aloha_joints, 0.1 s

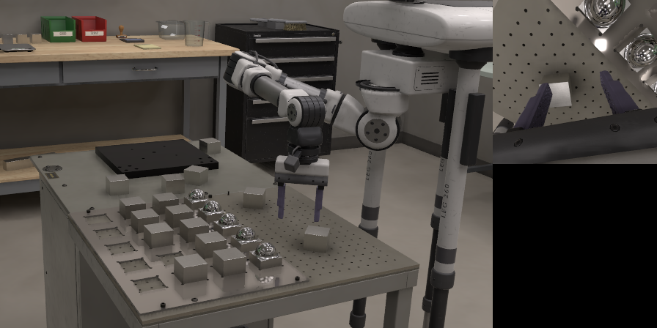R joints 42 108 -82 131 -72 84 34, 559 162 88, 2 2 -100, 83 -56 1, 66. Torso joints 542. Base. Camera 1306 1357 619, -44 -85 -29, -89 45 4
[0.727, 1.879, -1.427, 2.285, -1.265, 1.457, 0.589, 0.60, 0.542, 0.000, 0.000, 0.000]

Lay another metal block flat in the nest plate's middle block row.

[0.751, 1.890, -1.413, 2.401, -1.254, 1.422, 0.766, 0.60, 0.542, 0.000, 0.000, 0.000]
